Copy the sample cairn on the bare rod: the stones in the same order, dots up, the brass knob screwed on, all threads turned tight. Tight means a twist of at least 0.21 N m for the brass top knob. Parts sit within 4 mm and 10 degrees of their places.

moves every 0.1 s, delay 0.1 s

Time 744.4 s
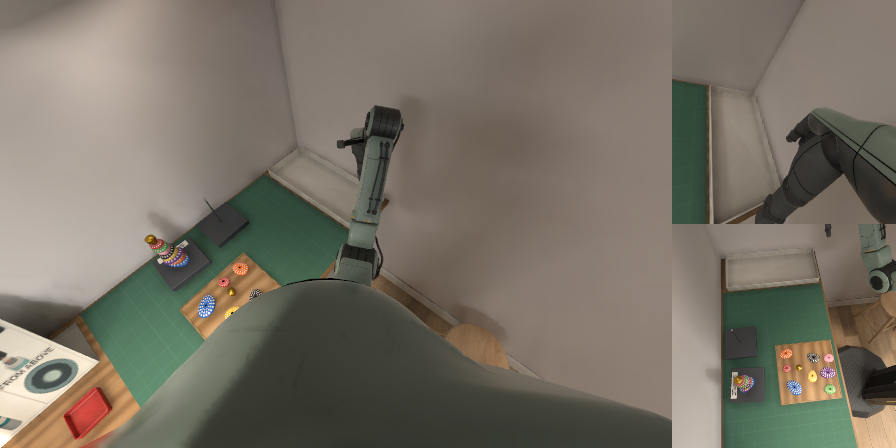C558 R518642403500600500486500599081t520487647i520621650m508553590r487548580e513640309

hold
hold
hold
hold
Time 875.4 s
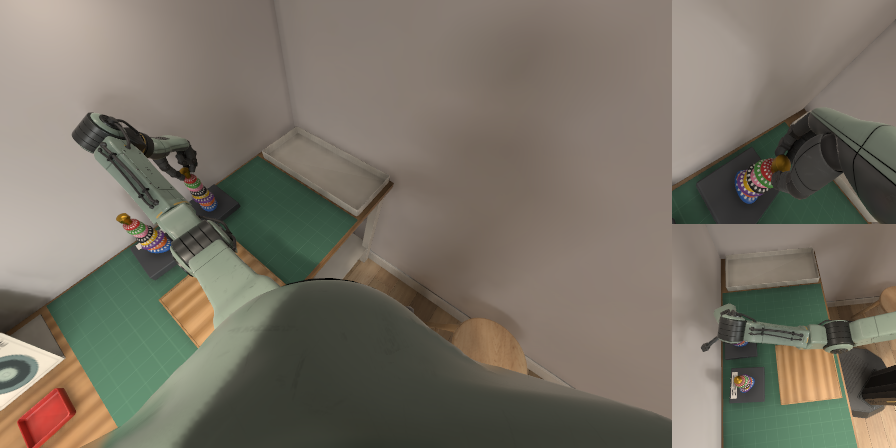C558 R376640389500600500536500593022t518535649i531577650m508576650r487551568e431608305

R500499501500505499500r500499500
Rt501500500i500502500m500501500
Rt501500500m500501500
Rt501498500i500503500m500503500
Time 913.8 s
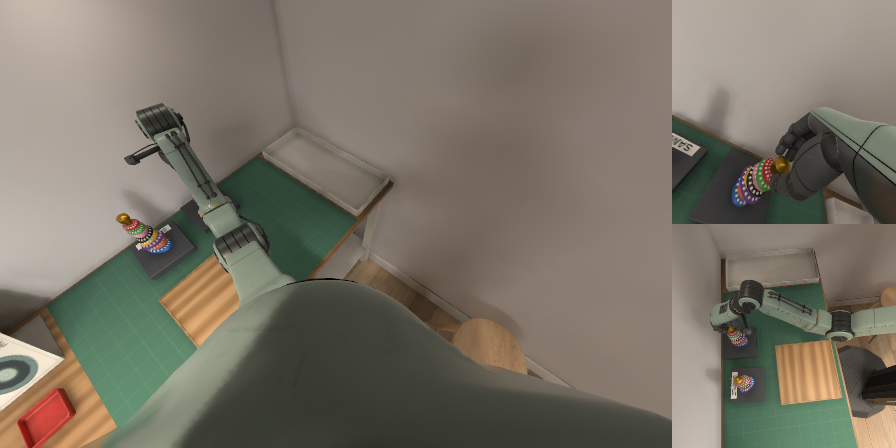C558 R376641389500600500430500572031t519531649i531581650m508581650r487549579e448621310

Rt501501499
R500500500500500500500
hold
Ri500497500m500498500
Rt500499500i500494500m500495500
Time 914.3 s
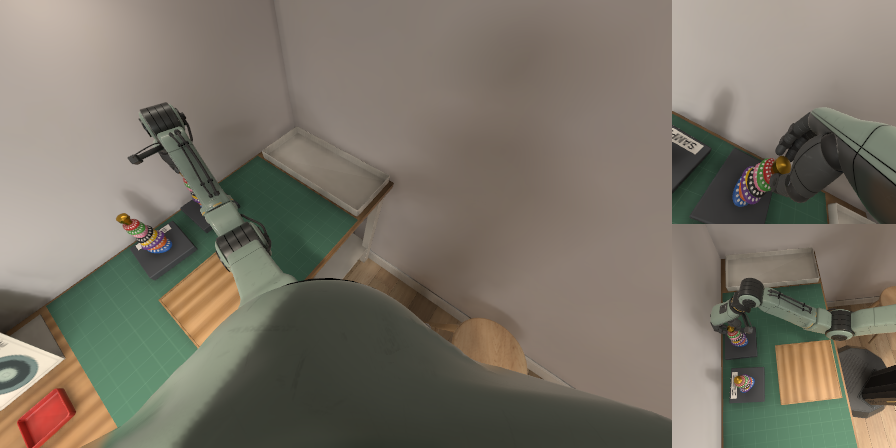C558 R376641389500600500429500571030t519531648i531580650m508581650r487549579e448621310

Rt500500501i500494500m500494500
Rt500500501i500494499m500494499
Rt500501500i500494500m500494500
Rt500503499i500498499m500499499
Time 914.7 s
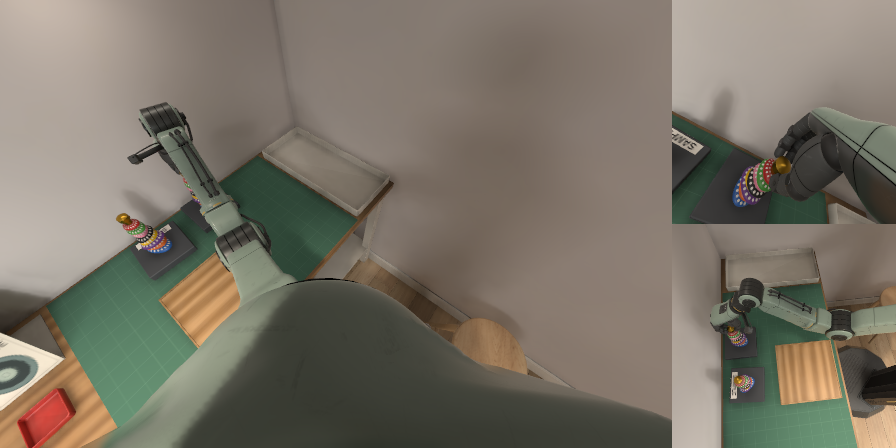C558 R376641389500600500429500571024t519530649i531573651m508574651r487549579e448621310

Rt501513497i499495498m500495498r500500499
Rt502523493i498491496m500491495r500500496
R501499500500502500500t503529490i498486495m499487494
R500499500500513500500t503528491r500500496
R500499500500524500500r500500497
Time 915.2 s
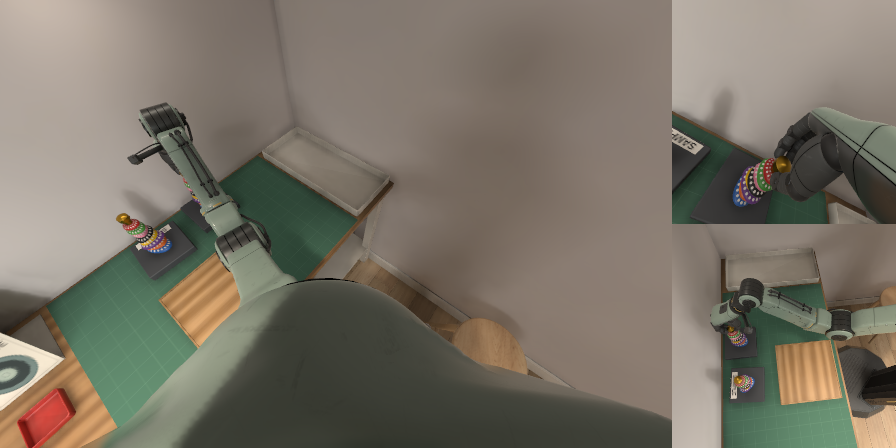C558 R376641389500600500432500573020t519534648i532573650m508574649r487549576e447622309

R500499500500528500500r500500497
R501499501500529499500t507527492r500501497
R502499501501530499500
R501499501501528499500t512527492m500486494r500501497
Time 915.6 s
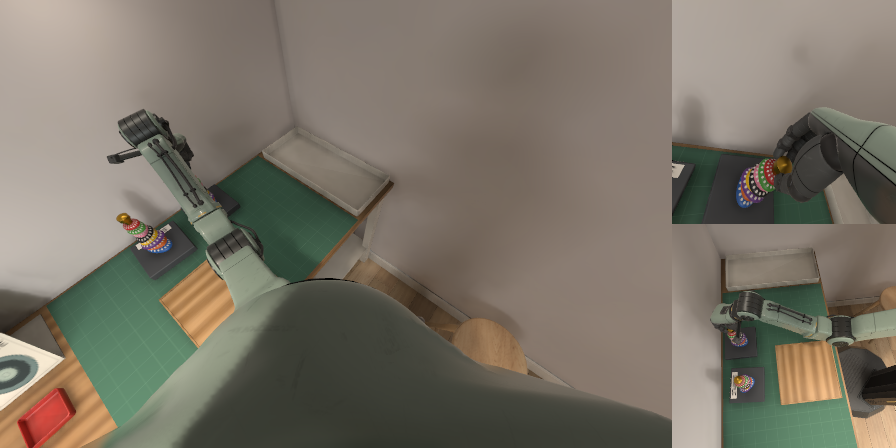C558 R376641389500600499469500595019t512535648i532571649m507575649r487549572e442621305

R502499501500517499500
R502498501500506500500t515527492i496489496m500485494r500501497
hold
hold
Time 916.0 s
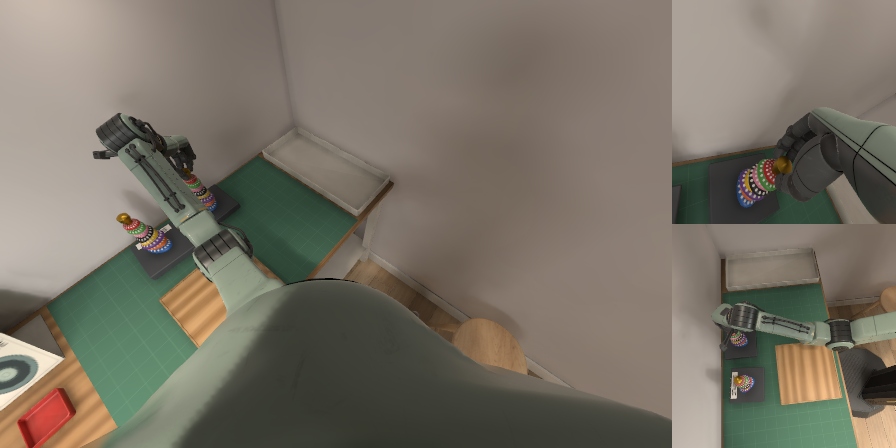C558 R376641389499600500489500599019t513535648i532571649m509575650r487550569e440620304

R501499501500510499500t516527491r500501499
R501499500500520499500
R501499500500523500500
R501499500500522500500
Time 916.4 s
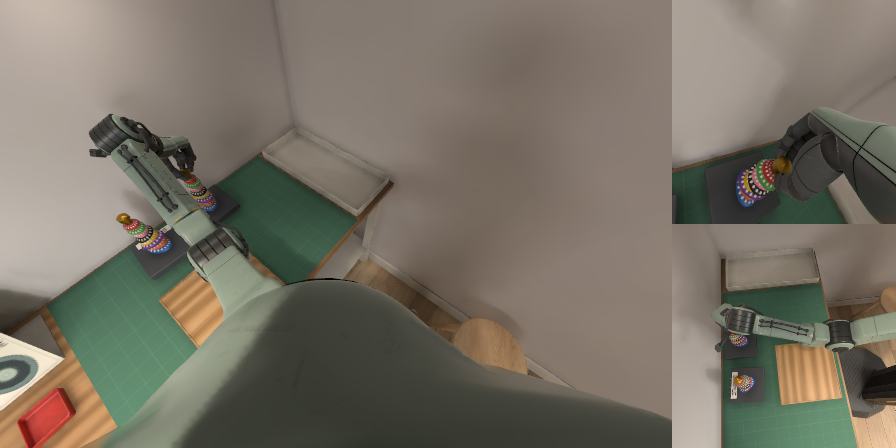C558 R376641390500600500508500600019t514534648i532571649m509574650r487552567e436616304

R500499500500514499500t517528491i497487495m498485493
hold
hold
R501499500500511500500
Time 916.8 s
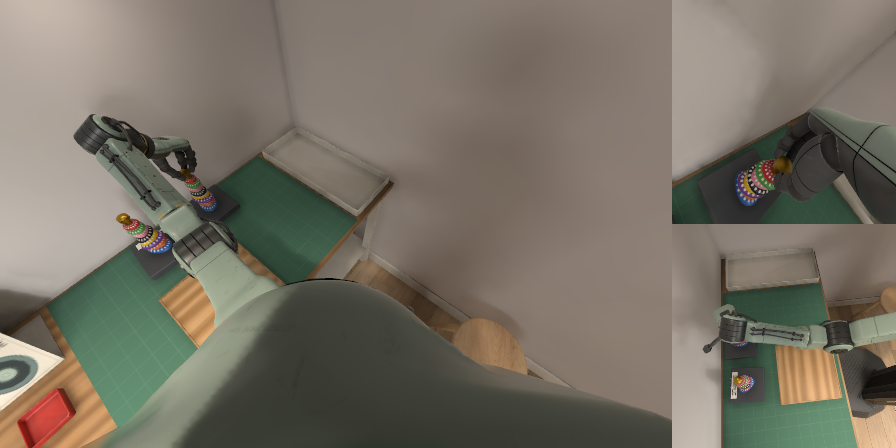C558 R376641389500600500523500597019t515534648i532571649m507574650r487552567e433612304

R501499500500521500500t517528490i496487495
R500499500500516500500
hold
Rt518528491
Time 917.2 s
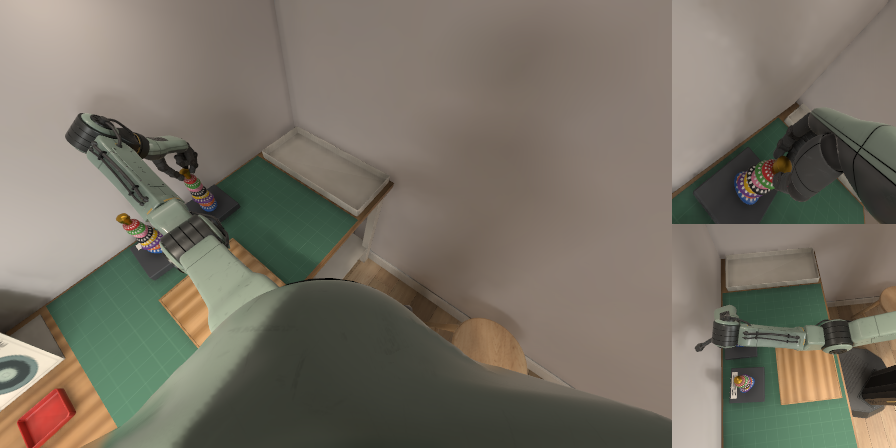C558 R376641390500600500541500591019t516534648i532571649m507574650r487552567e430607305

hold
hold
hold
R501499499500500500500t502524492i497487495
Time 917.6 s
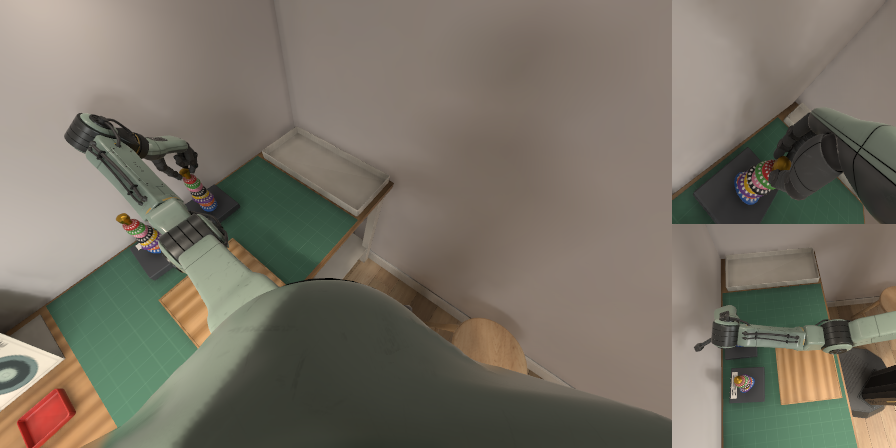C558 R376641390500600500541500591013t532540648i531570649m507574649r487552567e430606305

R501499498t488518493i498490496m501488495
Rt486510496
hold
Rt489510496
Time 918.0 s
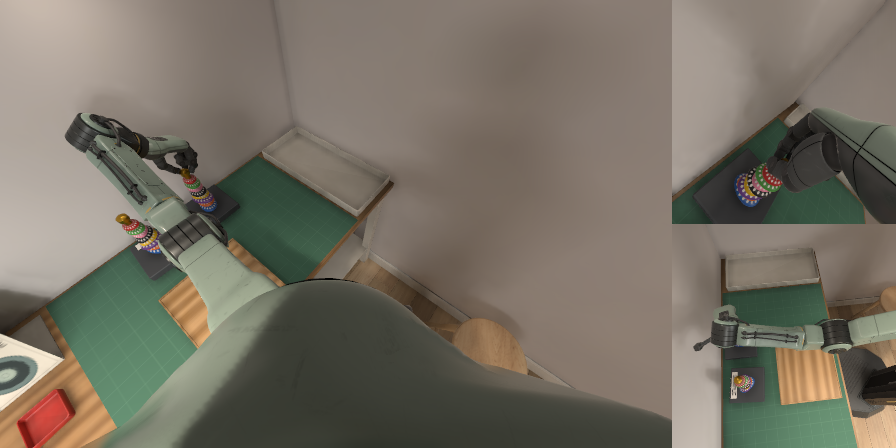C558 R376641390500600501541499591001t536549644i530567648m507572649r487552567e430606305

Rt489506498i499496498m500492496r500499502
Rt487494502i500505501m500501499r500498506
Rt486482504i501512501m501509500r500498509
Rt485479505i501513502m501511501r500500508
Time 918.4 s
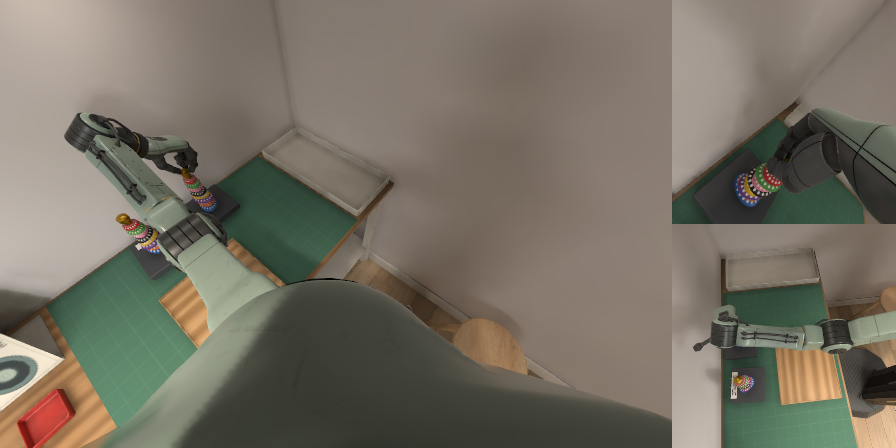C558 R376641390500600501542499591009t533546645i530572649m508576649r487549573e430606305

Rt487478504i501512501m501510501r500499506
Rt488487501i500506501m500504501r500499504
Rt496498500
Rt500503499
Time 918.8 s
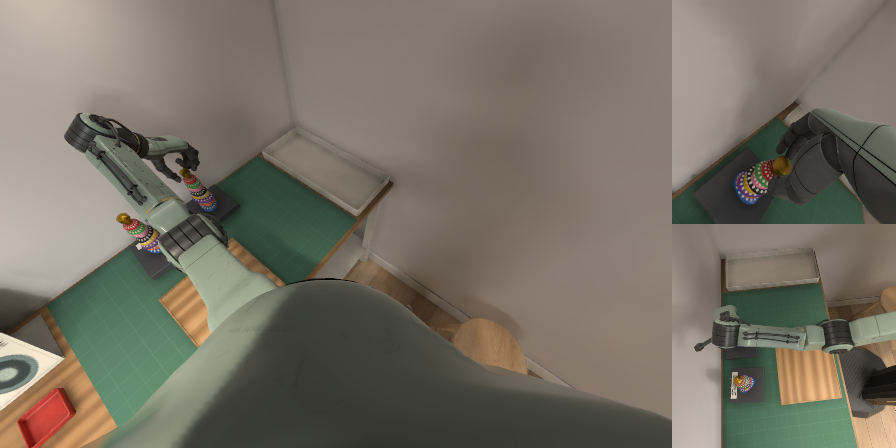C558 R376641390500600500541500591041t517524649i531584650m508585650r487549580e429606305

Rm500499500
hold
Rt501501500
hold
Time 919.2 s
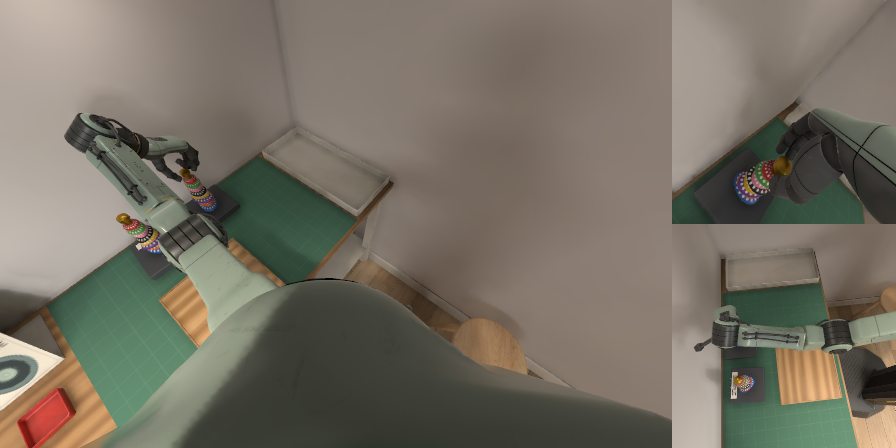C558 R376641390500600500541500591036t519528648i531584650m508584650r487548580e430606305

Rt500499501i500498500m500499500
R500500500500498500500t500503500i500497500m500497500
R501499500500494500500i500497499m500498499
R501499500500486500500t500501500i500499500m500499500
R501500501500477500500t500501500i500499500m500499500
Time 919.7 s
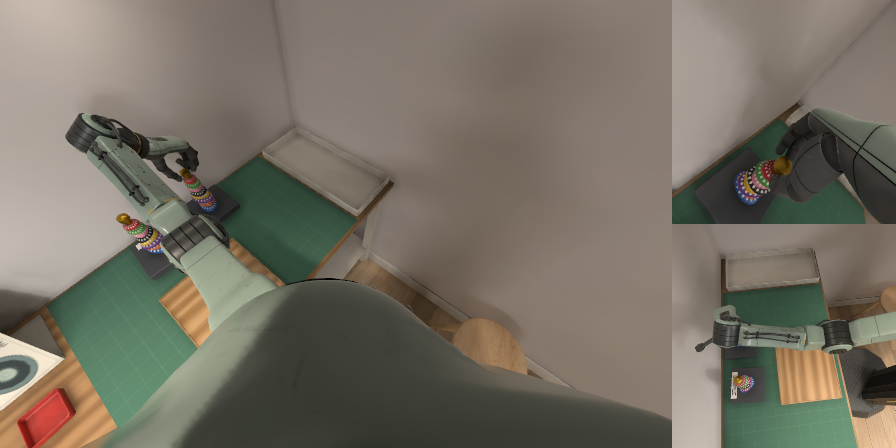C558 R376640390500600500534500594031t519531649i531581650m508581649r487548580e432610305

R501501501500469500500t500505499i500497500m500497500r500500498
R501500500500465500500t500501500i500499500m500499500r499500500
R501500500500462500500t500501500i500501500r500500501
R501500501500461501500r500500501
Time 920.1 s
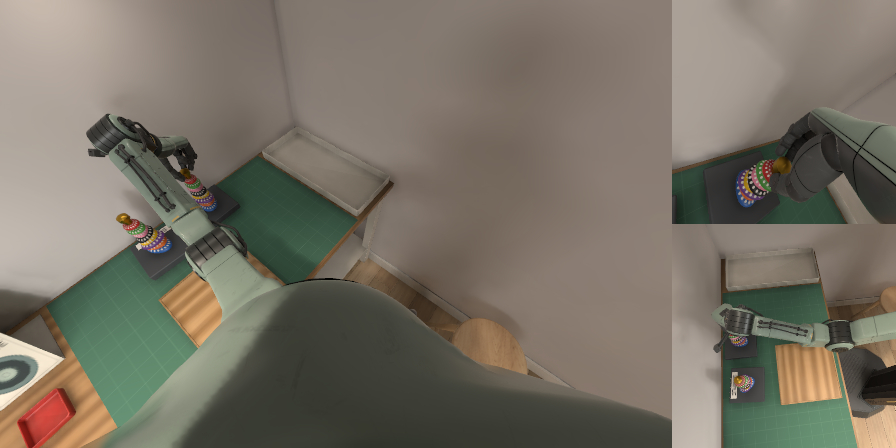C558 R376641390501600500486500599029t520531649i531579650m508580650r486548579e440620305

R501500501499461501500
R500500501499462501500
R500500500499462501500
R500500500499465501500t499502500
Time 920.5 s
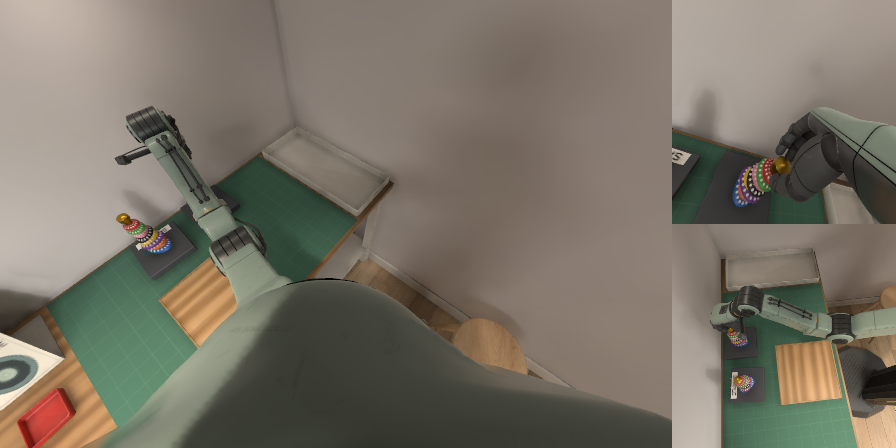C558 R376641390501600501433500574031t520531649i531581650m508580650r486549580e448621311

R501500501499470501500i500498500m500499500
R501499501499479501500t500501500i500495500m500495500
R500499501500487501500i500495500
R499499500500494501500i500495500m500495500
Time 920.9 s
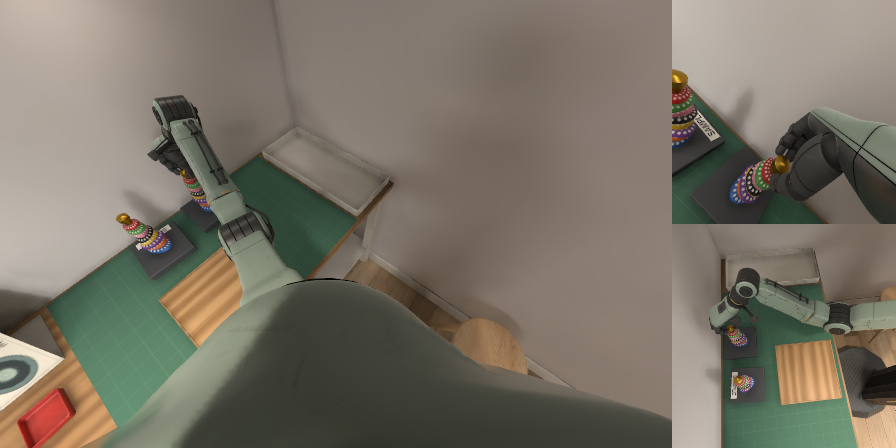C558 R376641390500600501409500542027t519531649i531578650m508577650r486548580e450616316

Ri500495500m500495500
Ri500494500m500495500
Rt500502500i500499500m499500500
R501501500500501500500t501512497i499495498m499497498r500500499
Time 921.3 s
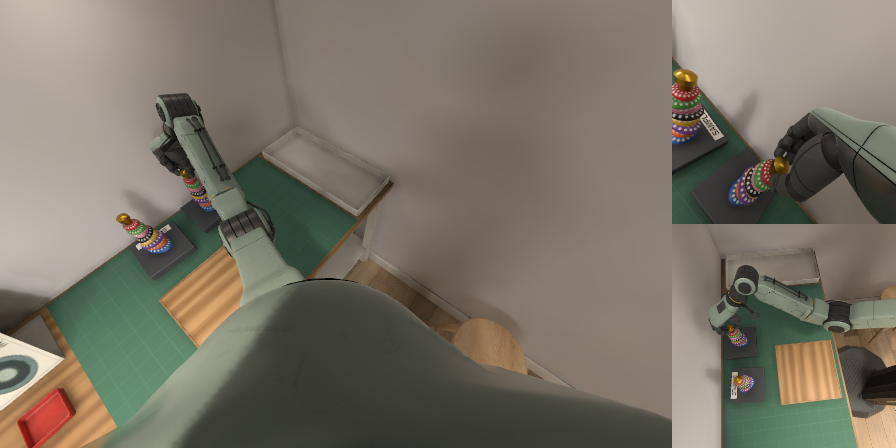C558 R376640390499600501408499539024t519530649i531574651m508573650r486549580e450616316

R501501499500513500500t502523494i498491496m499492496r500500496
R500500499499527500500t503530490i497486494m500488494
R500500500500533499500t504528491r500500496
R500500500500534499500t507528491i497486495m500487494r500500497
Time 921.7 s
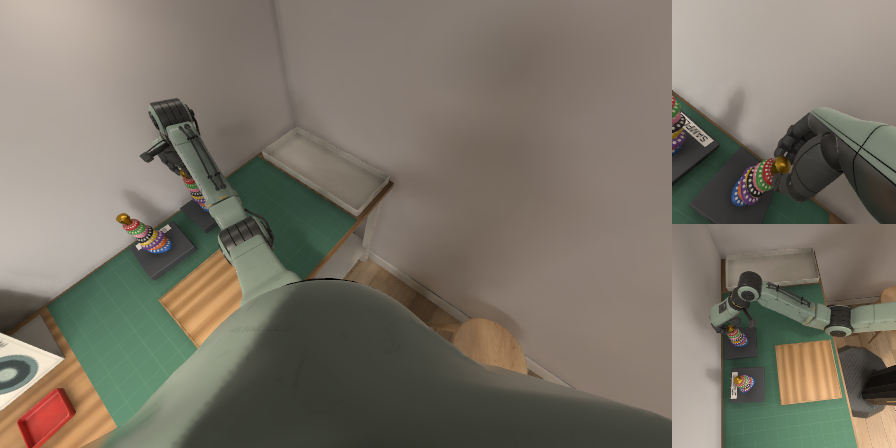C558 R376641390500600500426500567020t514534648i531572649m508573649r487549576e449621311

R500499501500534500500t510528492i498487496r500500497
R500499501501532500500t514527491r500501497
R501499500501521499500t517528491m498486494r500501497
R499499499500508499500
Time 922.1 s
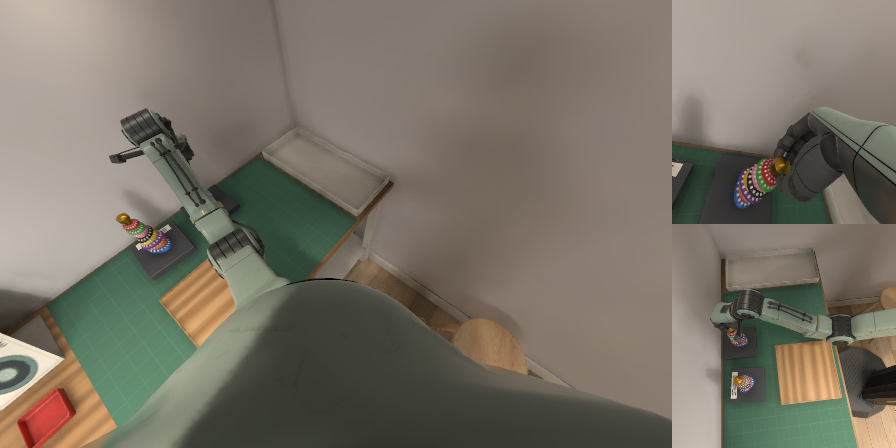C558 R376641390499600500461500592017t510536647i532572650m508571648r486549572e444622306

Rt518527492i496486495m499489496r500501497
hold
R498499499500502499500t520527492r500501497
R498499499500513499500
